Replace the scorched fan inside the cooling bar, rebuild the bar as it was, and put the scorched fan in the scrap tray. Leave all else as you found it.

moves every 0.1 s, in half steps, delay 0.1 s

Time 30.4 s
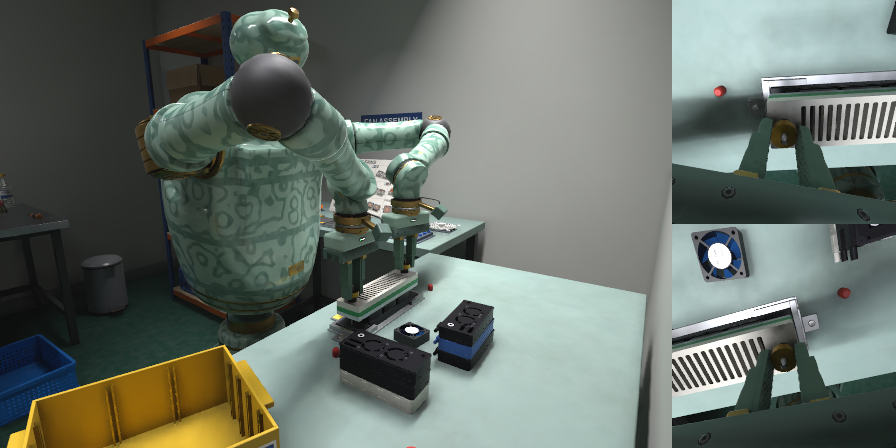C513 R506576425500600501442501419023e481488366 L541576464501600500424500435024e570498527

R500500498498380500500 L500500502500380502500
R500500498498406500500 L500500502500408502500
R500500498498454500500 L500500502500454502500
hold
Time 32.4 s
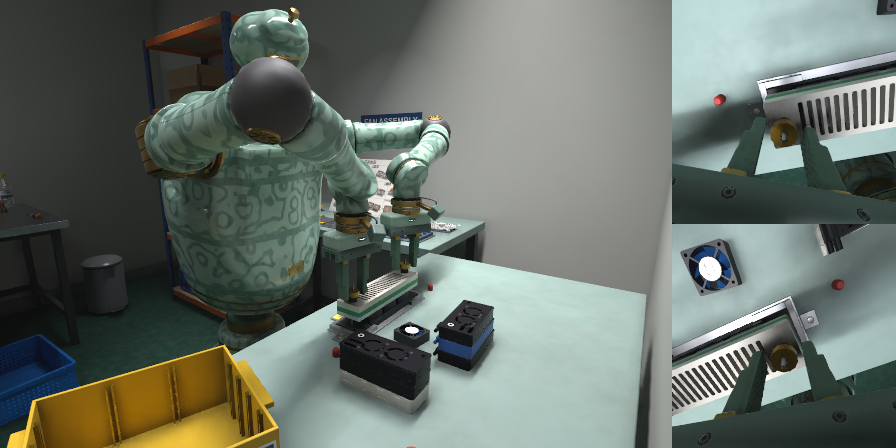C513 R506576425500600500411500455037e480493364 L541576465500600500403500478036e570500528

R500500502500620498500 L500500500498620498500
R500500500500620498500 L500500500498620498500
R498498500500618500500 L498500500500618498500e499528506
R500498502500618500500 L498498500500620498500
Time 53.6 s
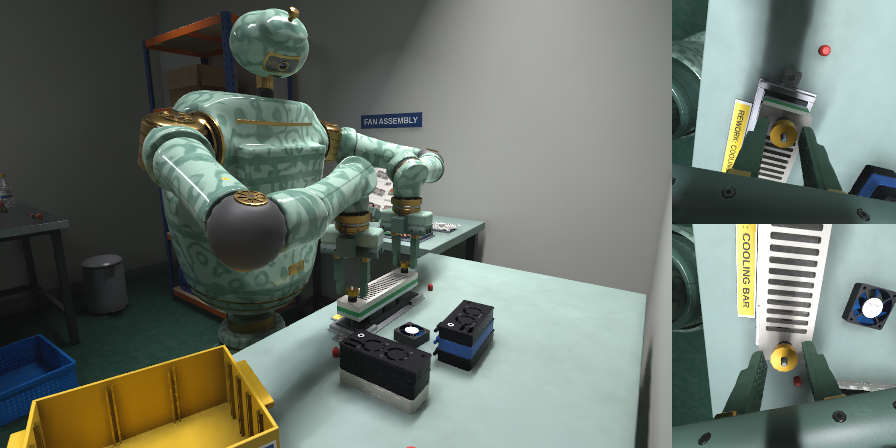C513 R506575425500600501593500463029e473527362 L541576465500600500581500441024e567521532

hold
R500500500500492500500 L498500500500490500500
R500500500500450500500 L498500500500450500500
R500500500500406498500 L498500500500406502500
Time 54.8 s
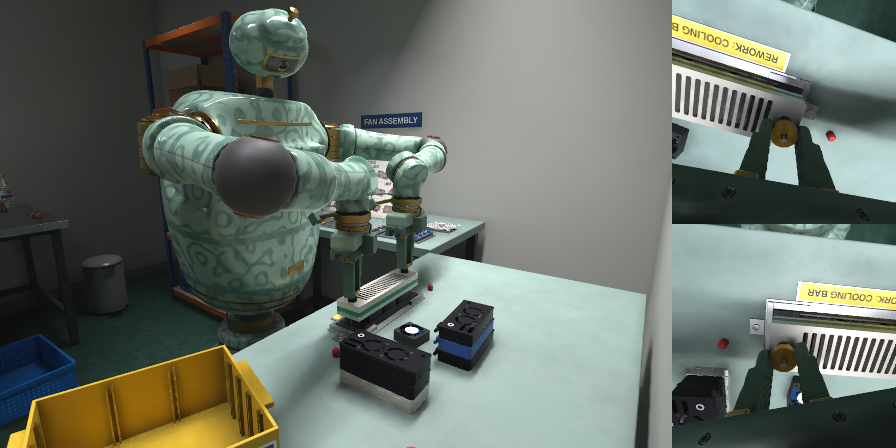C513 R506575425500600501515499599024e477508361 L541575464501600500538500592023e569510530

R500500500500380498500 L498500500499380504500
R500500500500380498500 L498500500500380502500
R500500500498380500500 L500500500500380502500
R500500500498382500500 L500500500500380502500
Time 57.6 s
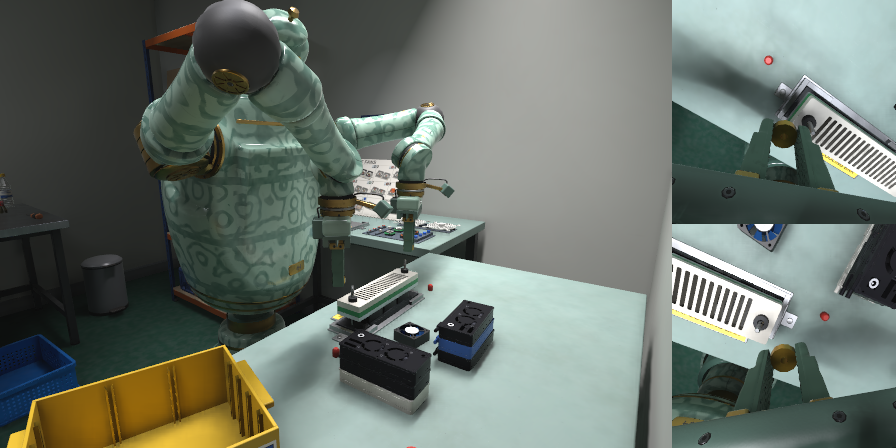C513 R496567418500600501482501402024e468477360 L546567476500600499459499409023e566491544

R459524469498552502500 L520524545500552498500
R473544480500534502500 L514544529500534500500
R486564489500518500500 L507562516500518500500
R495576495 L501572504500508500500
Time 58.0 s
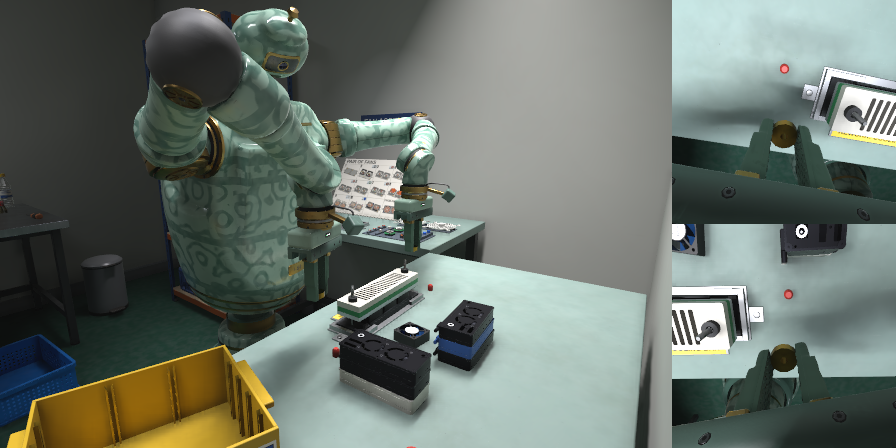C513 R489572413500600500452500412024e464482355 L549573484500600499432499426023e565496552

R498578500 L500576500
R500568502 L500568500
R500556502 L498556500
R498540500 L498540500
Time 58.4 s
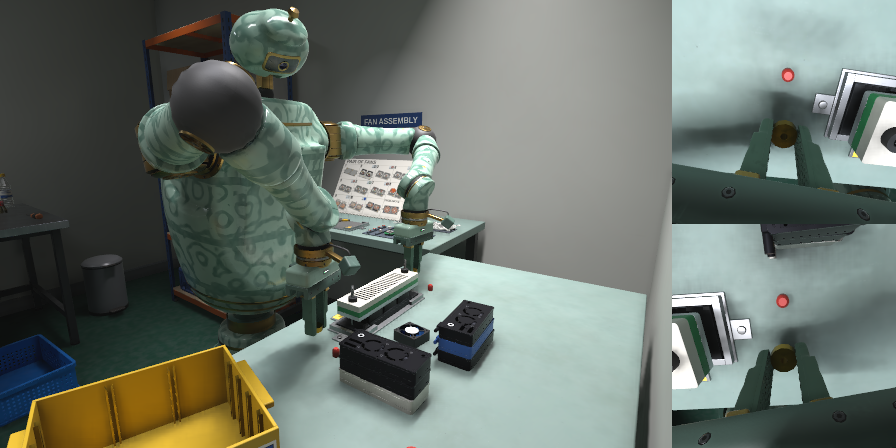C513 R489590412500600500449500414024e470496356 L550590484500600500430500429023e566507549

R498526500 L500526500
R500512502 L500512500
R500504502
hold
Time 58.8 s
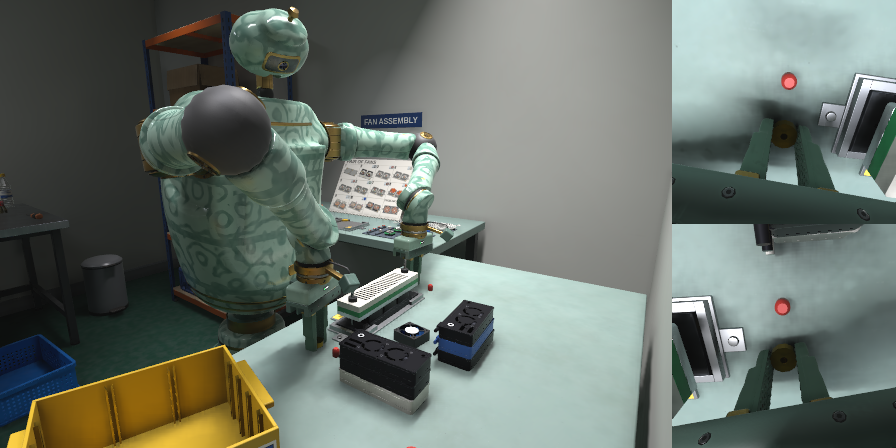C513 R488594412500600500449500414024e471498356 L550595484500600500430500429023e566509548

hold
R500504500500500500514 L500500500500500500514
hold
hold
hold
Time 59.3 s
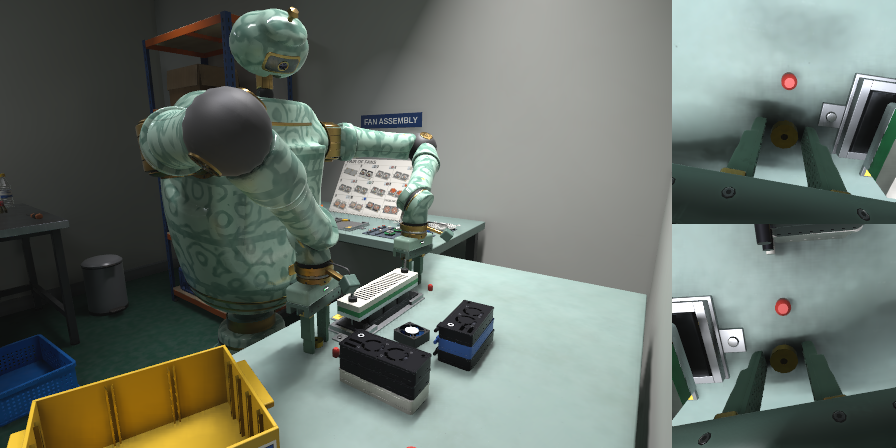C513 R489595412500600500450500414037e471499356 L550595484500600500430500429037e566509548

R498488500 L498490500
R498470500 L498474500
R500446500 L500456502
R500430500 L500442502
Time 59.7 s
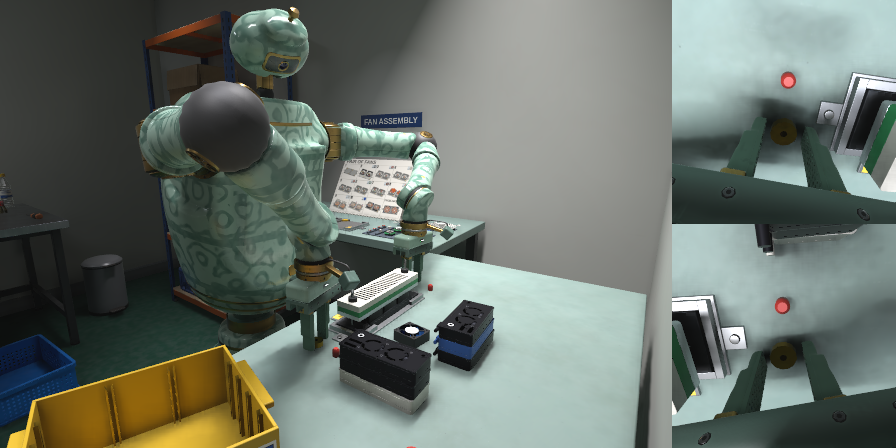C513 R488591412500600500450500414037e469494356 L550592484500600500430500429037e566507550

R500424500500504500500 L500432502
R500430498500512502500 L498426502
R505444493502522502527 L495430497502504500535
R511462488502536500500 L490440488502514498500
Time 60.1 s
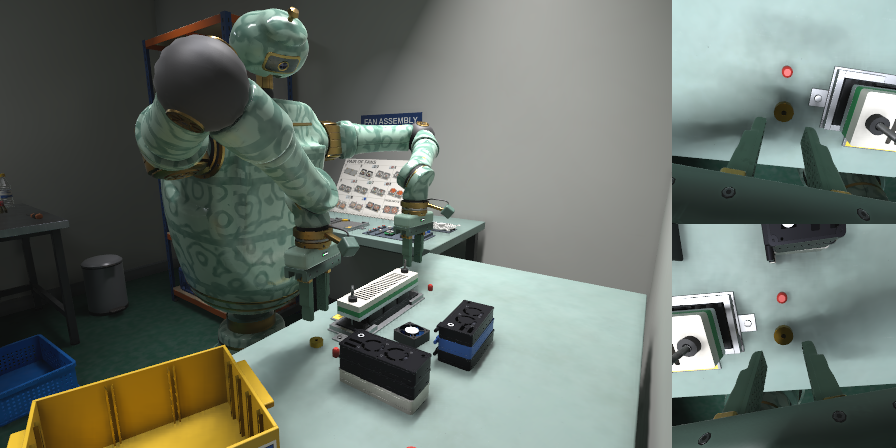C513 R489577412500600500446500416037e465486355 L550579484500600499430499429037e565500552

R516478481500554500500 L481456472502530498500
R521486476500568500500e485500495 L470470455500548500500
R524490472500580500500e483506493 L463484442500564500500
R527492469500588500500 L455494430500576500500
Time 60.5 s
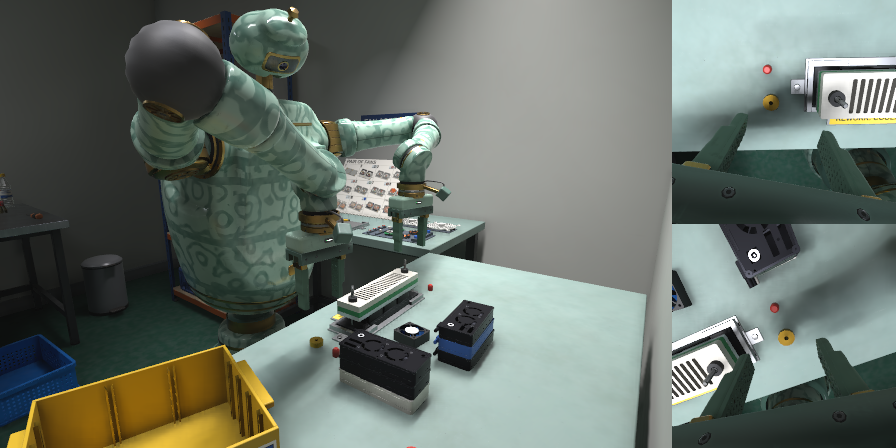C513 R493571407500600501415500447064e459484352 L545568477500600500413500451072e568494541

R527492469500590500500 L452498425500582500500
R527490467500592500500 L450498423500582500500
R526490471500588500500 L450500425500580500500
R524492474500580500500 L451500427498578500500
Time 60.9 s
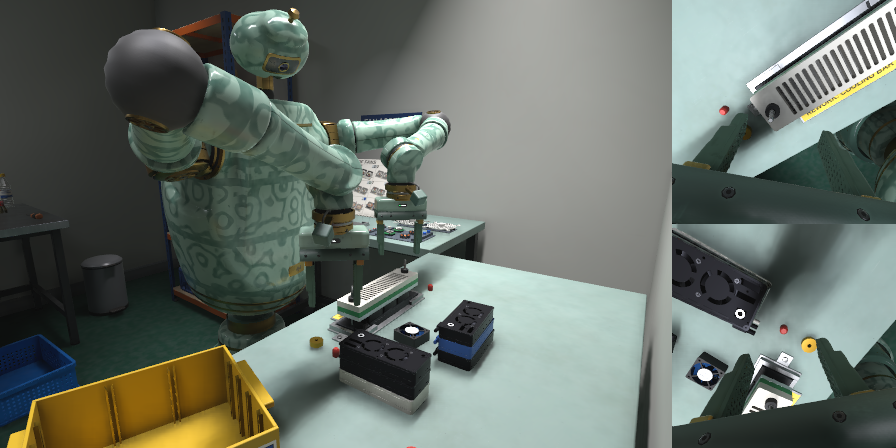C513 R499569400500600501401499513064e455488350 L534567460500600501400500509072e569496519

R521492478498568498500 L458504434498570500500
R516494483498554498500 L466512446498558500500
R511494488500540500500 L475520462498542500500
R508496491500528500500 L486530479498524500500
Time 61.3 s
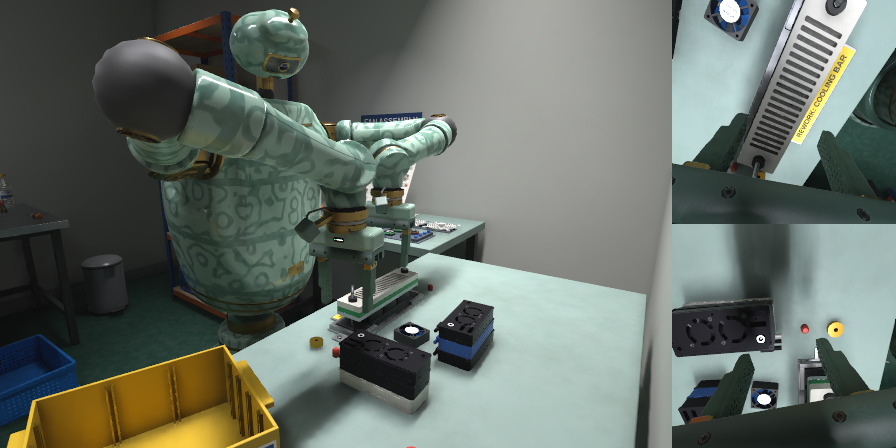C513 R503568396500600500418500557064e454489349 L526569447500600500416500554072e567500504

R505498495500516500500 L494526491498510500500
L496512497
L498502500500500500500
hold
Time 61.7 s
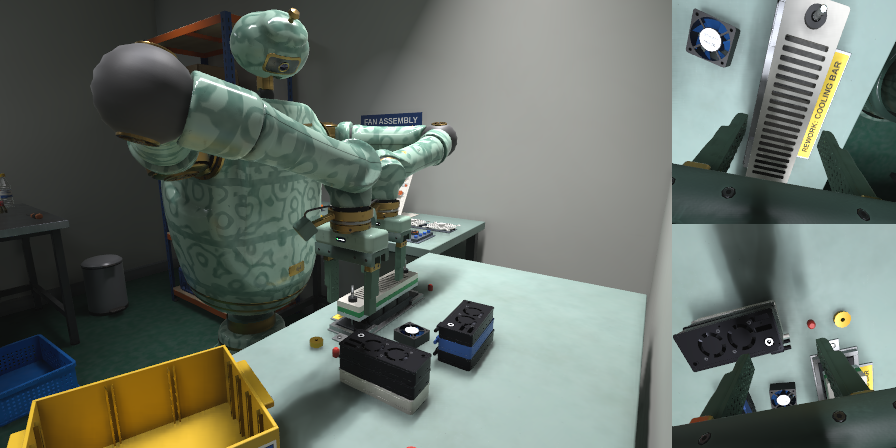C513 R504568395500600501424499565064e453490349 L524573445500600500421500561072e566503502

hold
L500518500500504500500
L500538500500508500500
L498550498
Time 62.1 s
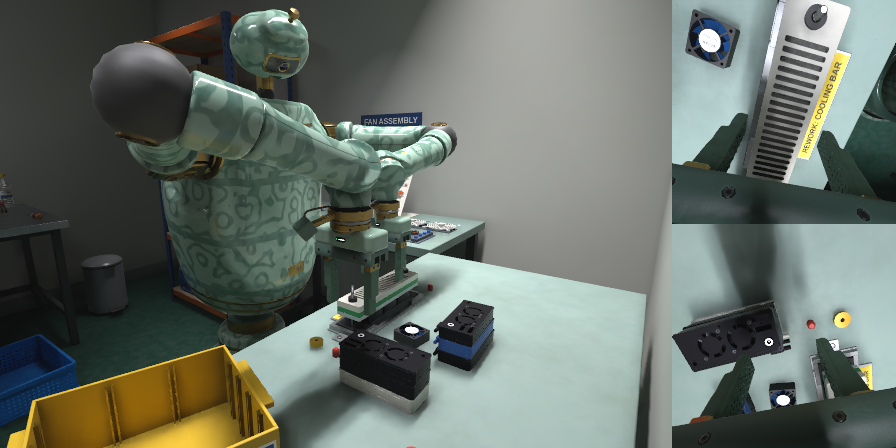C513 R504568395500600501424500565064e453490349 L524576445500600500422500562072e566507502

L498552498e495548503
L500544500
L500532502498500500500
L500518502
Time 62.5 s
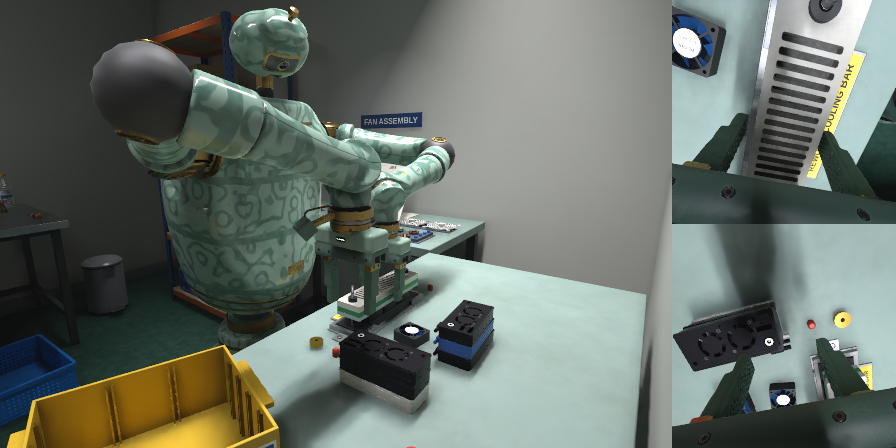C513 R504568395500600501424500564064e454489349 L524587444500600500423500563072e565515502

hold
L500498500
L498498500500500500470
hold
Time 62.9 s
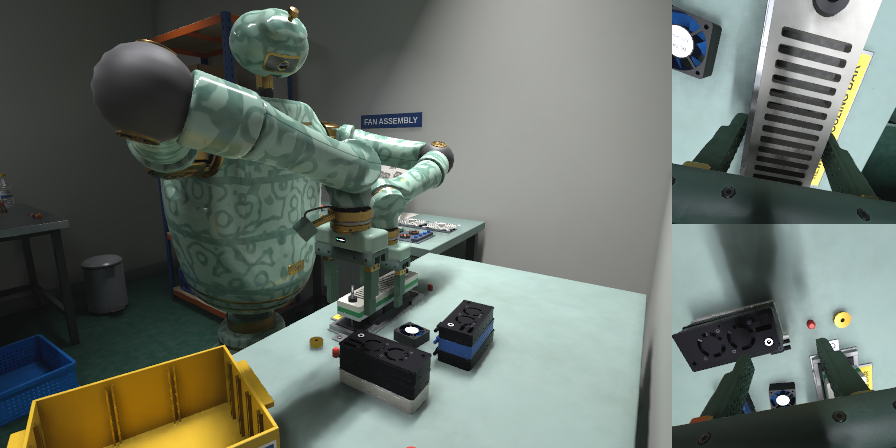C513 R504568395500600501424500564064e454489349 L524588445500600500423500564072e565516503

hold
hold
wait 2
L500482500
L500464502
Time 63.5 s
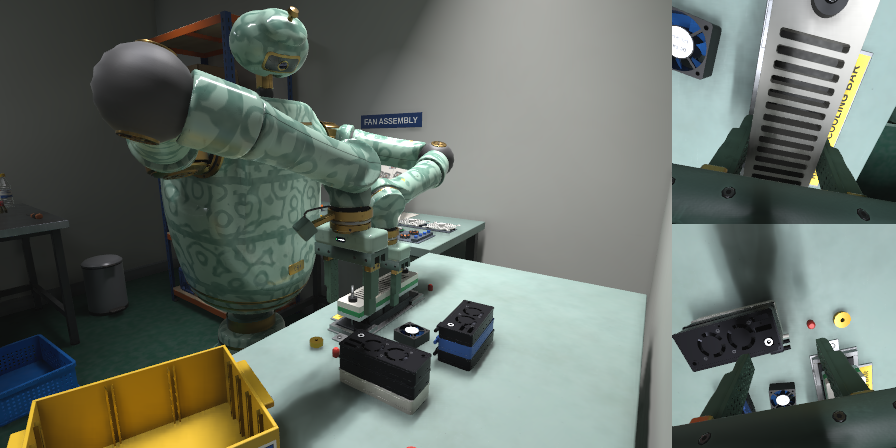C513 R504568395500600501424500564064e453489349 L524588445500600500423500564055e565515502

L500446502
L500436502
L498432500
L500440502
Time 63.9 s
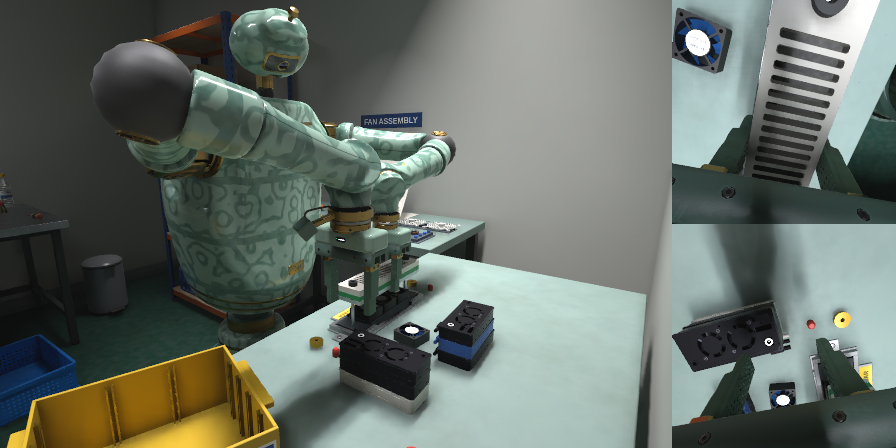C513 R504568395500600501424500564064e453489349 L525576445500600500423500564055e566505503

L507454507500498500500
R500498502 L516470513500494500500
R505498515 L530484524500490500500
R510498531 L544492535500486500500
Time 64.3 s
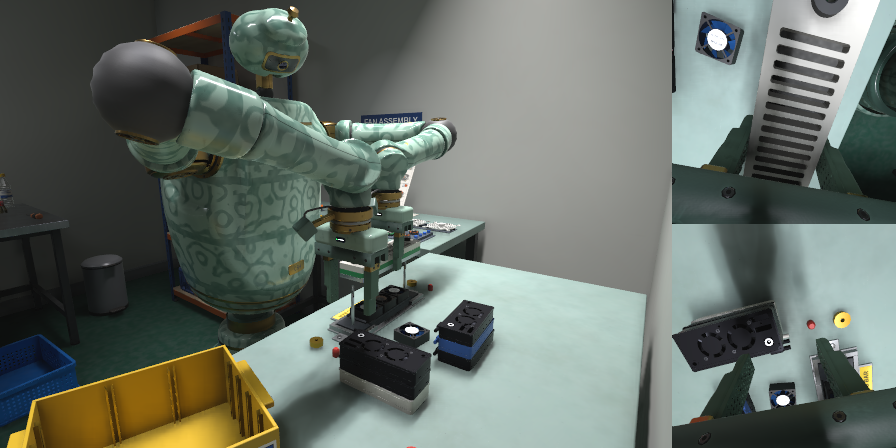C513 R504568395500600501424499564064e454489349 L526568446500600500422500562055e567500505

R515500546 L556496546500478500500
R518498555 L565496554500474500500
R522498566 L572496557500470500500
R525500576 L576496560502466498500
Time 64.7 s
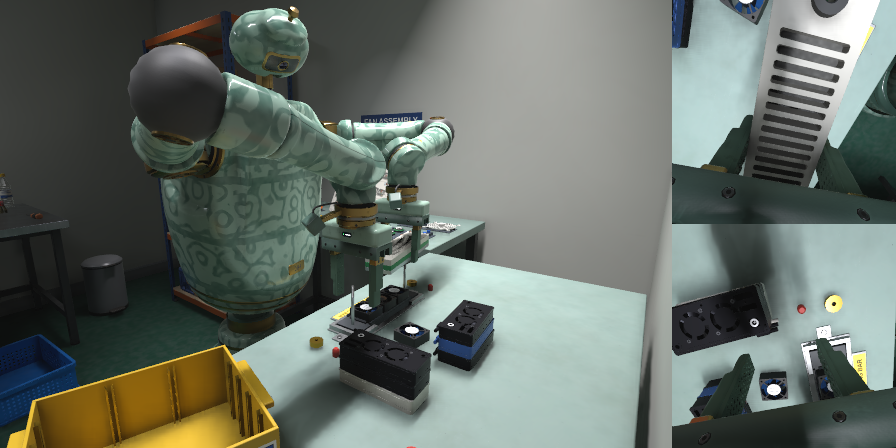C513 R508567405500600500424500565064e465490354 L540567457499600499412500547055e570499525

R528500583 L578496560502464498500
R530498586 L580496561500464500500
R528498585 L578496560500464500500
R528498585 L574494560500464500500
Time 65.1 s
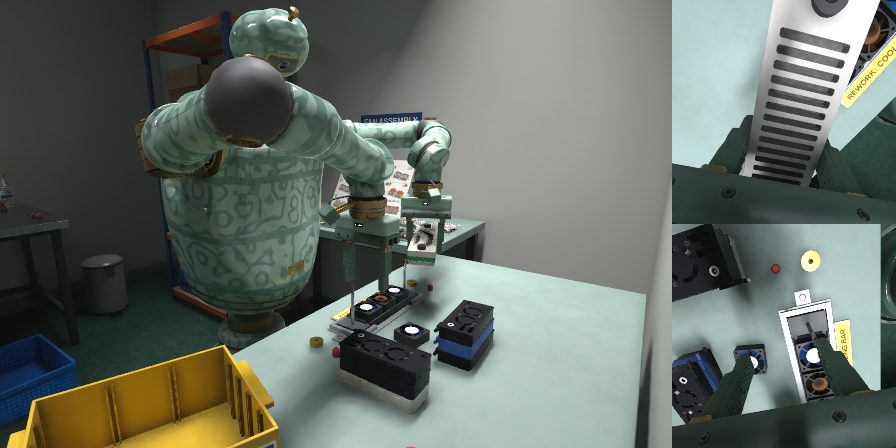C513 R514567422500600500424500565064e481491365 L557567470499600500403499522055e568499543

R528500585 L567494552500466498500
R529502579 L556496544500470498500
R529508567 L544496533500478500500
R528514555 L532496525500484500500
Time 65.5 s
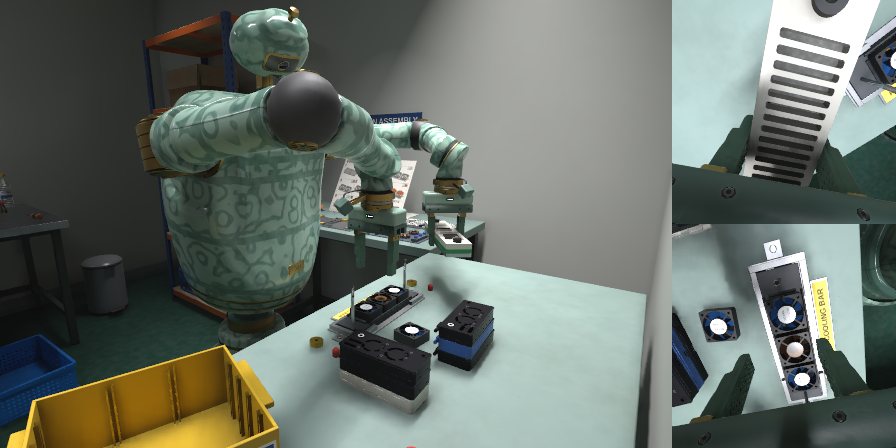C513 R521568440499600500424500565064e493493379 L571567481500600500400500498055e564499553

R524518544 L523496519500488498500
R518516530 L516496513500492498500
R511508516 L507496507500496500500
R503502505
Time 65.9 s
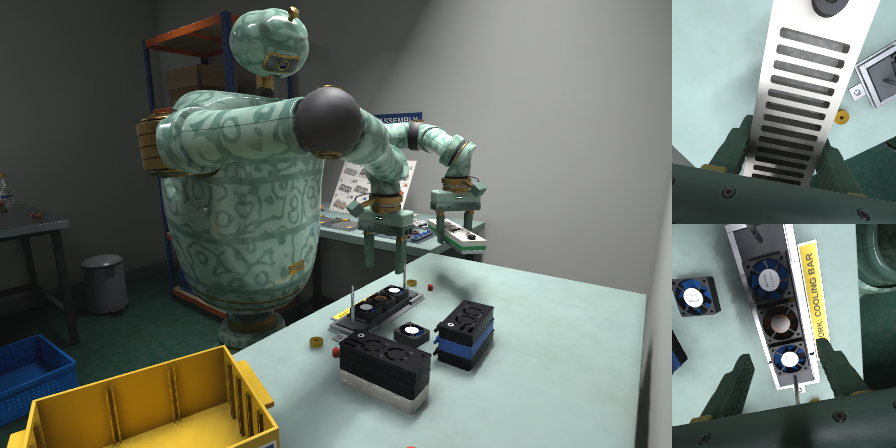C513 R526572448499600500424500565064e498496386 L575567485500600500400500490055e563499556

hold
hold
hold
L500498500
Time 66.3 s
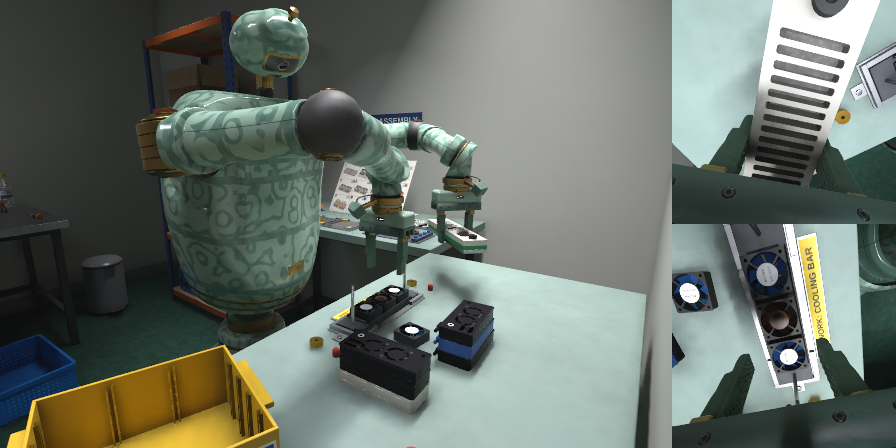C513 R526572448500600500424500565064e498496386 L575567485500600500400500490055e563499556

R495504495
R489514484
R486528479500498500500
R487544483
R490552490
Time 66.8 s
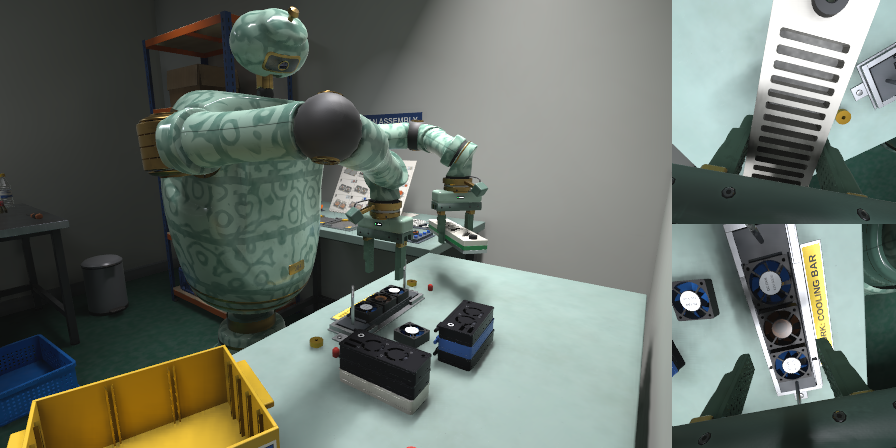C513 R524575445500600500423500564064e496498383 L576567485500600500400500490055e563499556

R497552495
R498544500
R498534502
R498520502
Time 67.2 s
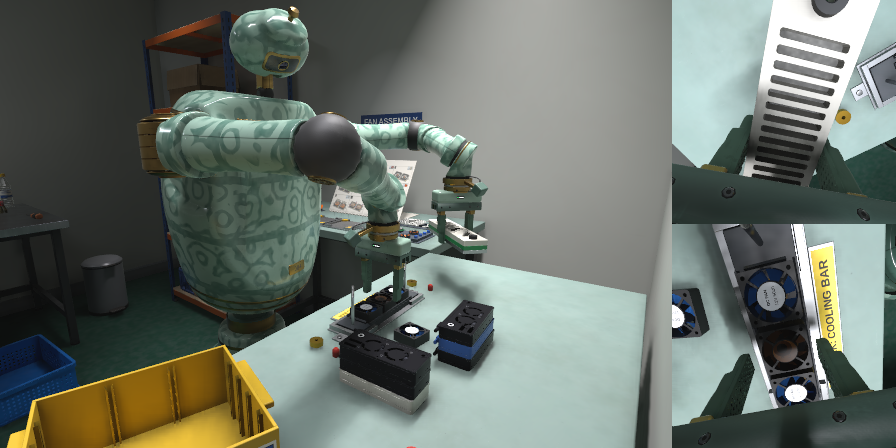C513 R523586444499600500423499564064e497505383 L576567485500600500400500490055e563499556

R500508500
hold
hold
R498498500500500498472
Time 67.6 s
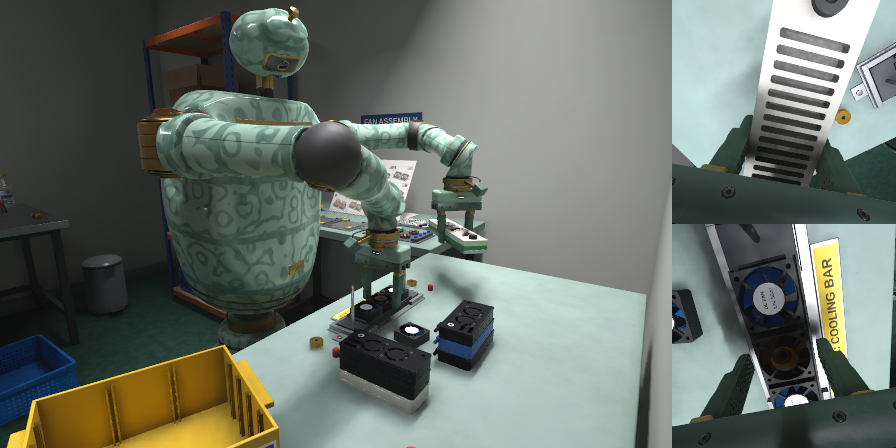C513 R523589444500600500423499564064e497507383 L576567485500600500400500490055e563499556

hold
hold
hold
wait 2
R500484500
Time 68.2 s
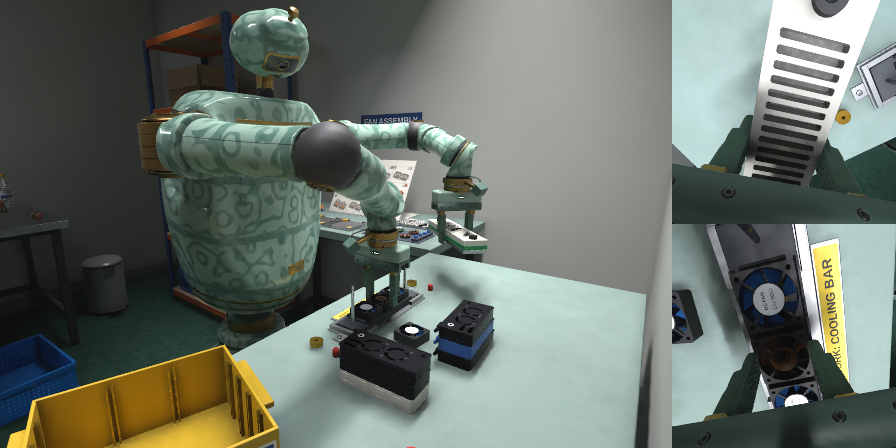C513 R523589444500600501423500564049e496507383 L576567485500600500400500490055e563499556

R500464500
R498446502
R498434502
R498426500
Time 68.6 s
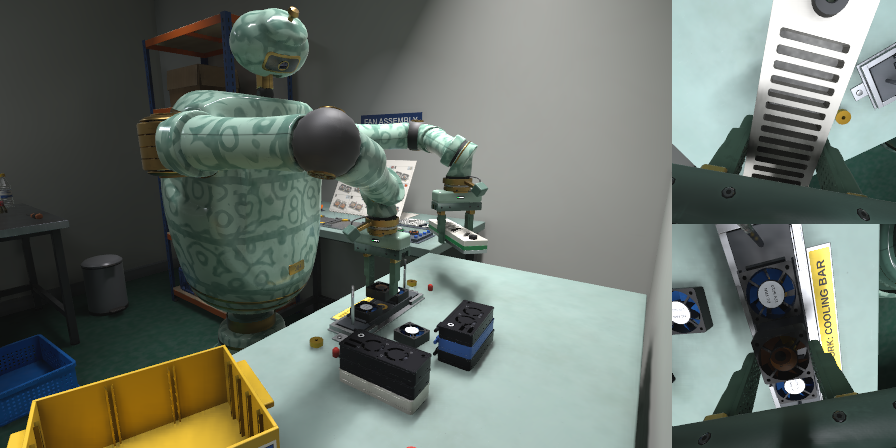C513 R523578444501600501423500564049e496500382 L576567485500600500400500490055e563499556

R496426497500500502500
R492438490500496502500
R486454479500492500500
R476474458500488500500
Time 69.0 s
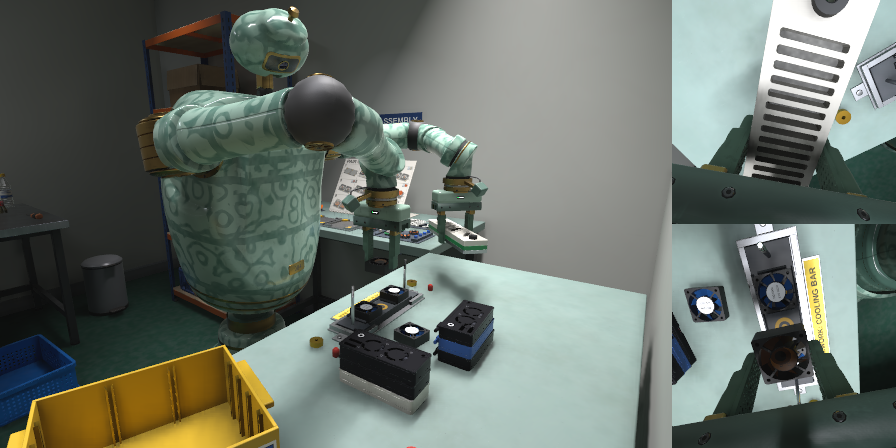C513 R522566443500600500422500562049e494493380 L576567485500600500400500490055e563499556

R465488442500482500500
R454496425500478502500
R450498414500474502500
R447500410500472500500
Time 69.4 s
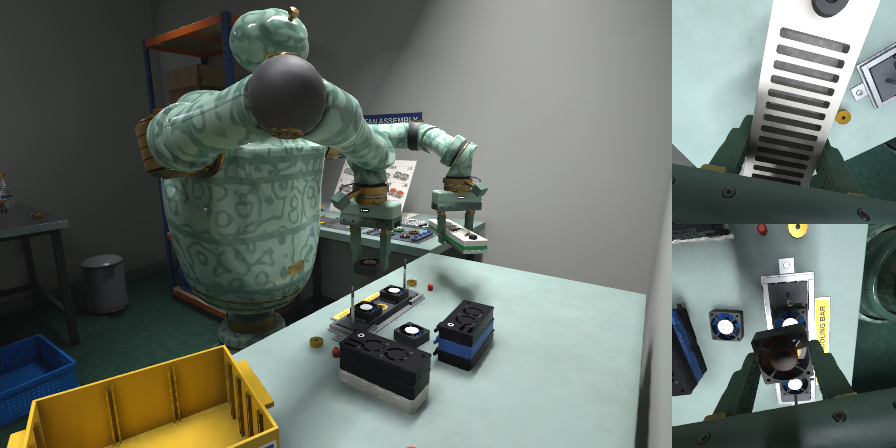C513 R513564427500600501412500548049e481488366 L576567485500600500400500490055e563499556

R445500407498472500500
R443500407498472502500
R445500407498472502500
R445500407498472502500
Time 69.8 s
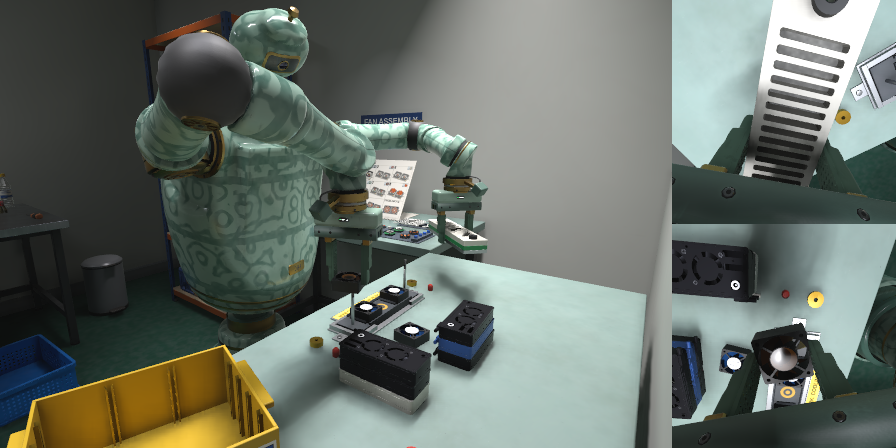C513 R501564408500600501404500529049e460486353 L576567485500600500400500490055e563499556

R445500407498472502500
R445498407498472500500
R447500410500474500500
R453510421500476502500
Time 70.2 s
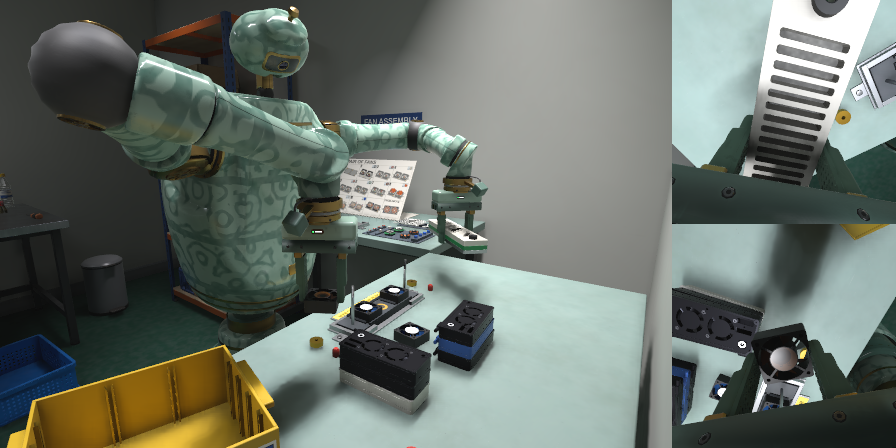C513 R491564391501600501401501511049e442486347 L576567485500600500400500490055e563499556

R462522435498480502500e428528492
R476544456498486502500e456544493
R487564475e483548493
R494580489498498500500e511540496
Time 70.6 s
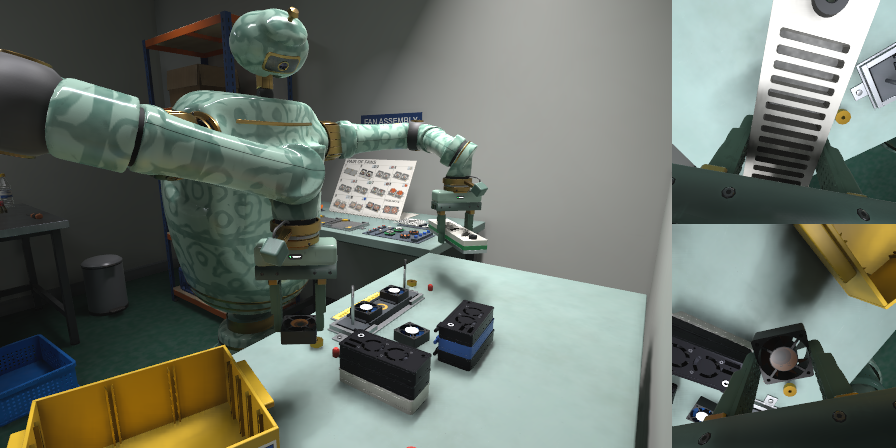C513 R484573379500600501400500498049e425495344 L576567485500600500400500490055e563500556

R498584498
R500576500
R498562502e511538498
R498544502e502532498
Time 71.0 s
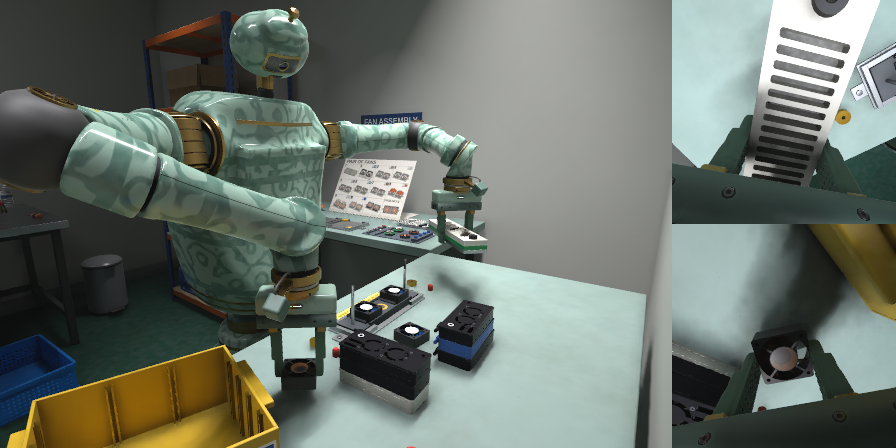C513 R484588378500600500400500498049e429500344 L576567485500600500400500490055e563500556

R500530502e506524501
R500514500e504508501
hold
hold
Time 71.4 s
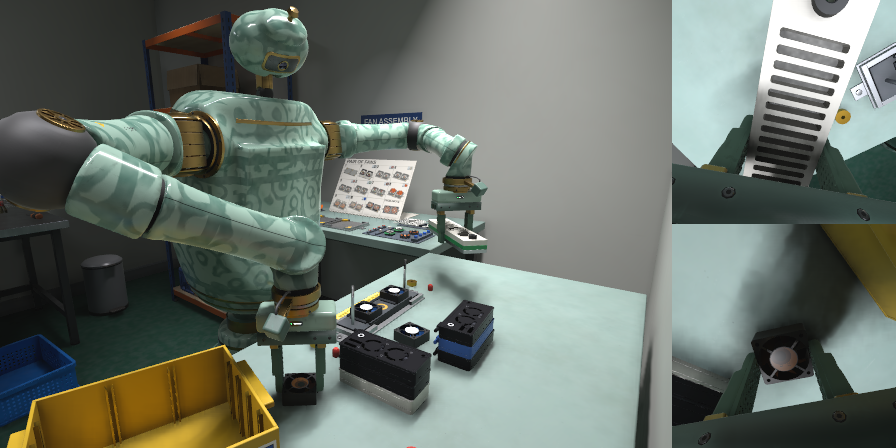C513 R484592379500600500400500498049e430505344 L576567485500600500400500490055e563499556

hold
R498506500500500500515
hold
hold
hold
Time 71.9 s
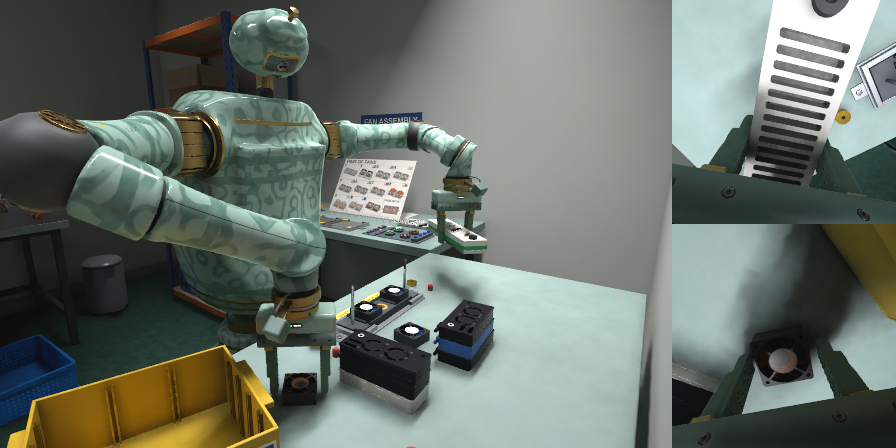C513 R484594378500600500400500498064e430505344 L576567485500600500400500490055e563500556

R500492502
R500476500
R498456500
R498434500
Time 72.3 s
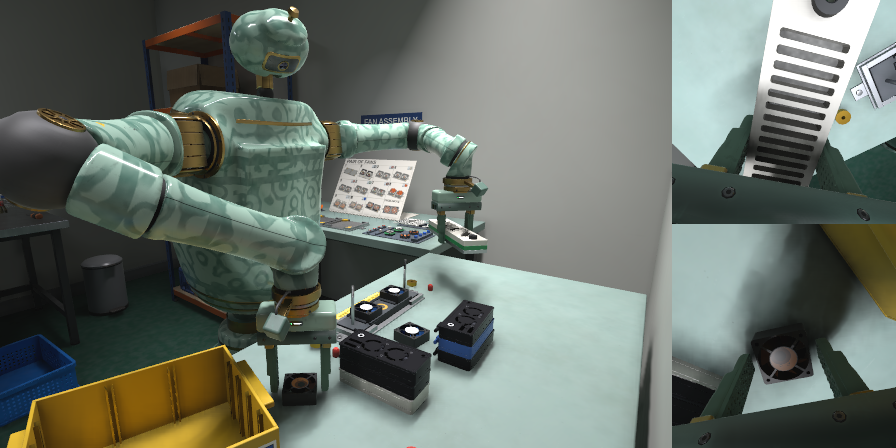C513 R484591378500600500400500498064e430504344 L576567485500600500400500490055e563499556

R498420500
R500418502
R505424505500498500500
R519442516500492500500
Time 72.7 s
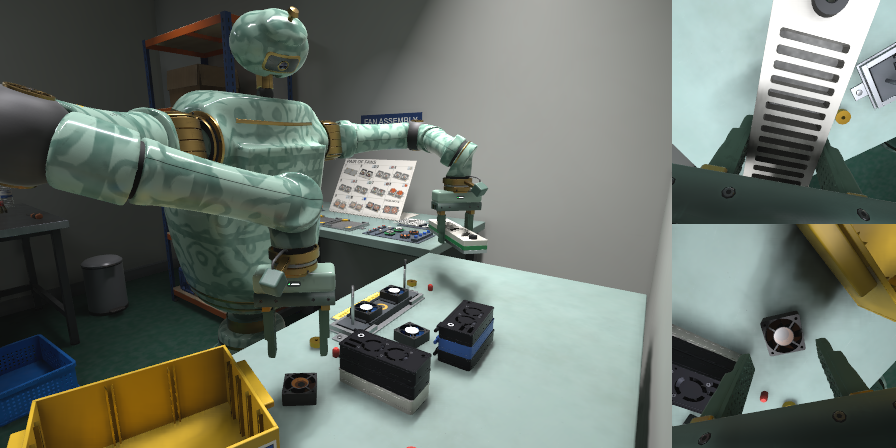C513 R484574379501600500400501498064e424497344 L576567485500600500400500490055e563499556

R537458530500484502500
R558478544500476502500
R574492556500470500500
R583498564502466500500e618480524
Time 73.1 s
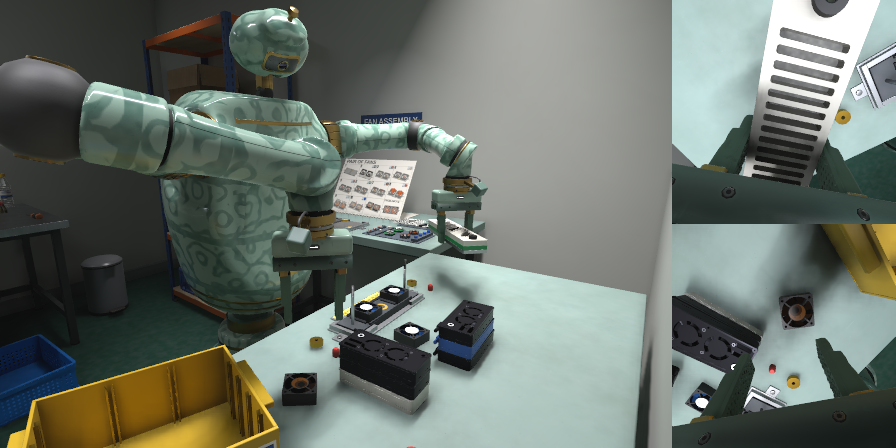C513 R494566386500600500401500484064e441493345 L576567485500600500400500490055e563499556

R586498568502466498500e618486534
R588498569500466498500
R587500566500464498500
R586498568500464498500 L498496500
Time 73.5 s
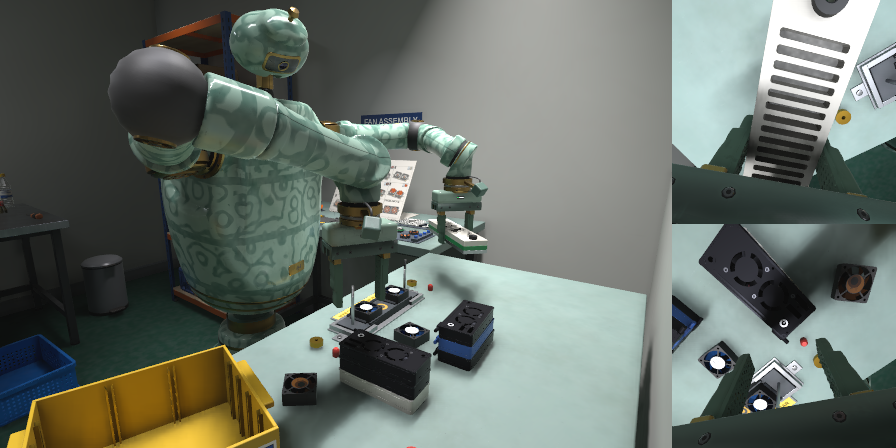C513 R512566399499600500408499460064e465490354 L576567485500600500400500490055e563500556

R585498566500466498500
R578500560500470498500
R567508552502474498500
R548524536502480498500
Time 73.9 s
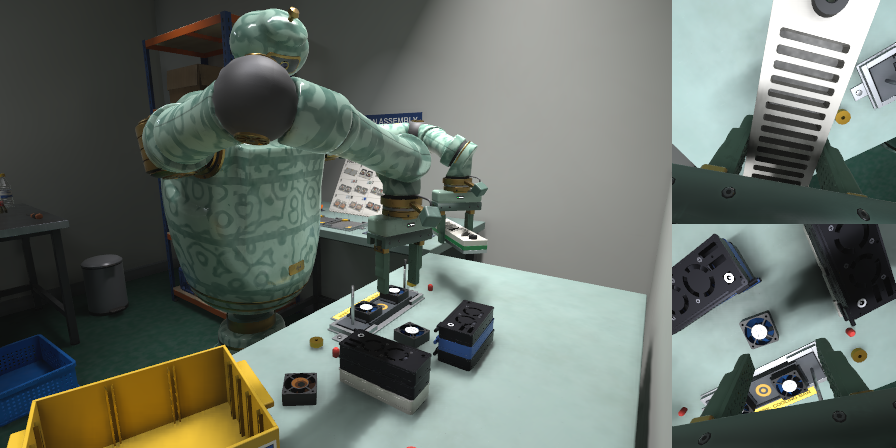C513 R530566413499600500421499439064e482491366 L576567485500600500400500490055e563500556

R529540520500488498500
R513550509500494498500
R504546501
R500528500
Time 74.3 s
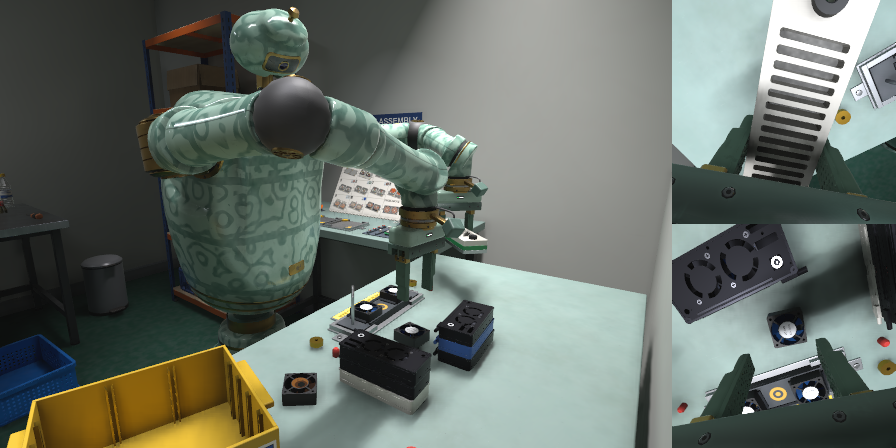C513 R535574417499600501426500433064e486495370 L576567485500600500400500490055e563500556

hold
hold
hold
R495518497
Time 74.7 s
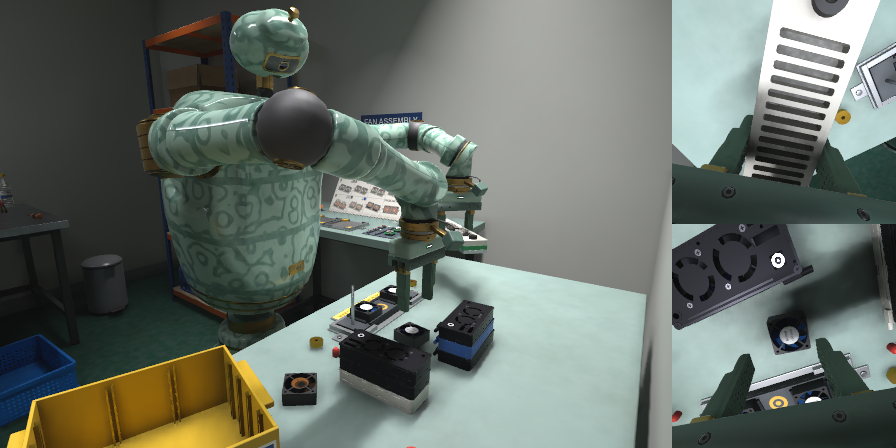C513 R535578417500600501426500433064e487498370 L575567485500600500400500490055e563500556

R493540496
R492554498500502500500
R494556499
R496546499
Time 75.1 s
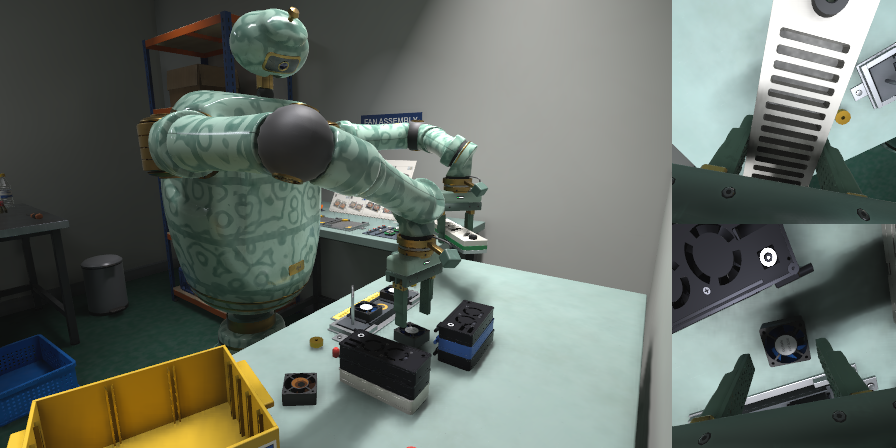C513 R534588416500600501425500434064e487504370 L576567485500600500400500490055e563500556

R496534499
R498518500
hold
hold
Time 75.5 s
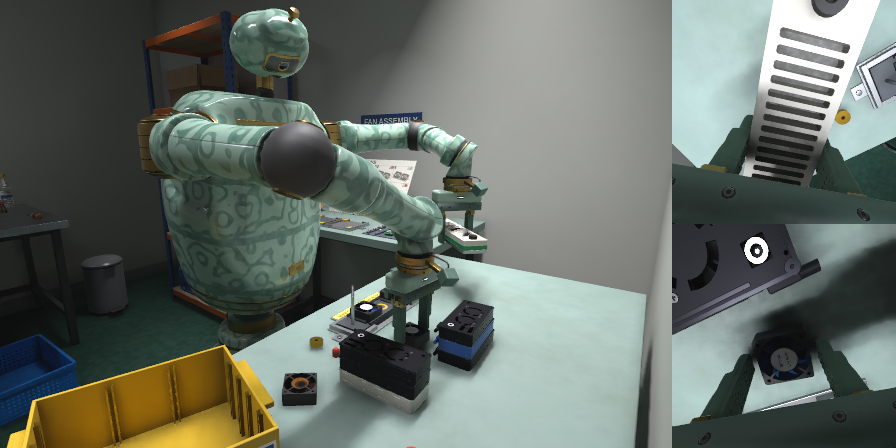C513 R534593416500600501425500434064e488507371 L576567485500600500400500490055e563500556

R500498502500500500472
hold
R498500500
hold
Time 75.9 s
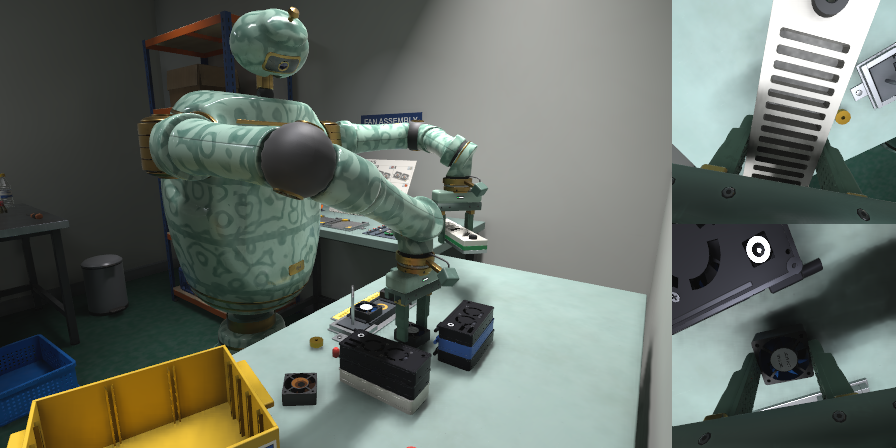C513 R534593416500600501425500434049e488507371 L576567485500600500400500490055e563500556

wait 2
R498480500
R498458500
R500436500
R500424502
